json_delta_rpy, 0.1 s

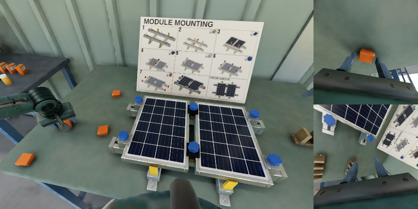R 438 -350 265, 51 -1 -86, 71 57 41, 46. L 450 460 28, 29 26 -92, -65 76 1, 60. Base. Head 8 43. Camera 111 12 509, 72 11 -68, 15 -99 0

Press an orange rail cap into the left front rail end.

{"left": {"grip": 0.18}}
